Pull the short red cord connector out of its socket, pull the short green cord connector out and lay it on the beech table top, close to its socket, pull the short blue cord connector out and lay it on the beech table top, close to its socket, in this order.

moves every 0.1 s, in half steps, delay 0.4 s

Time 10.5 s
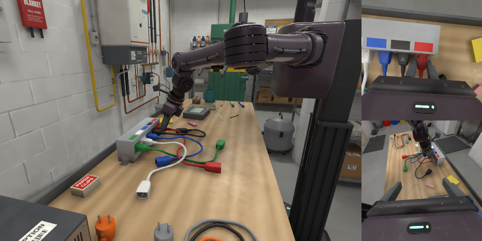C518 R542527507462552423411501545110e629522593 L486577447462592510526500597026e544496374

hold
hold
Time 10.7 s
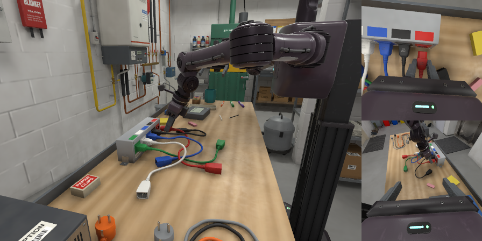C518 R543527507462552423411500545110e629522593 L491576445462592510526500596026e545497372

hold
hold
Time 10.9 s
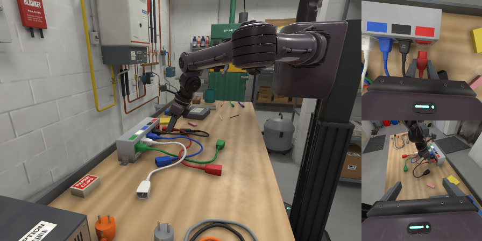C518 R543527507462552423411501545110e629522592 L492577445462592510526500596026e546497371

L504506500
L504516500
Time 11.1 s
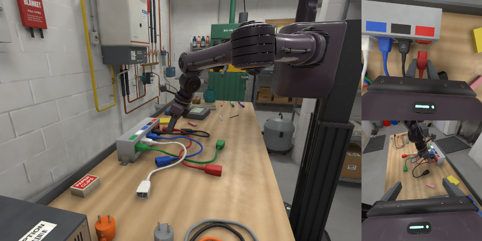C518 R542527507462552423411501545110e629522592 L492577445463592510526500596026e546497371

L507526498
L507534498
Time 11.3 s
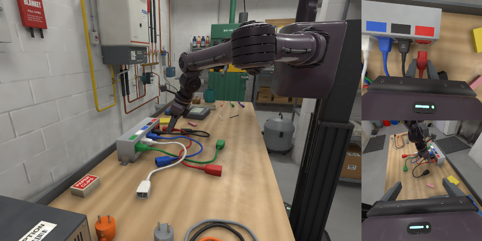C518 R542527507462552423411501545110e629522592 L492577445463592510526500596026e546497371

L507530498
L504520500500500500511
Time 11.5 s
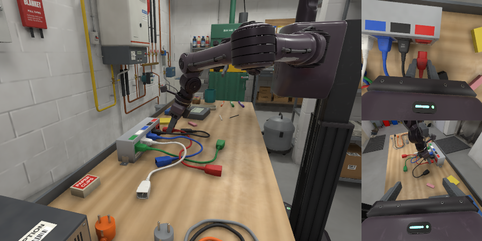C518 R542527507462552423411501545110e629522592 L493578445463592510526500596026e546497371

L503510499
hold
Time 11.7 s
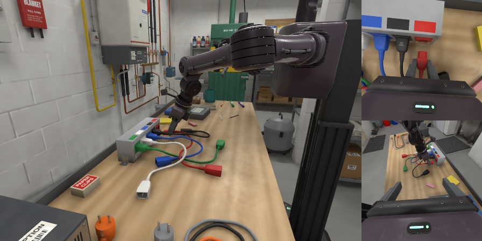C518 R542527507462552423411501545110e629522592 L493581445463592510526500596025e546498371

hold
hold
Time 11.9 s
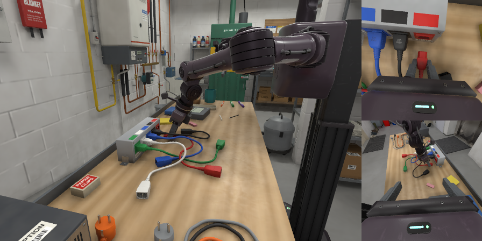C518 R542527507462552423411501545110e629522592 L493584445463592510526500596025e546499371

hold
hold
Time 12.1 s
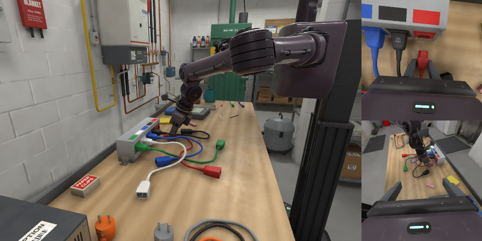C518 R542527507462552423411501545110e629522592 L494585445463592510526500596036e546500371

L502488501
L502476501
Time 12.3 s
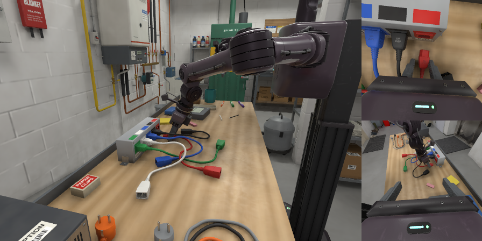C518 R542527507462552423411501545110e629522592 L494586445463592510526500596036e546500371

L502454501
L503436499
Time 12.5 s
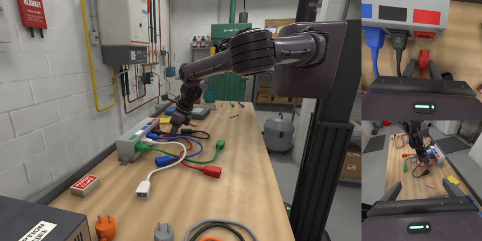C518 R542527507462552423411501545110e629522592 L494586445463592510526500596036e546500371

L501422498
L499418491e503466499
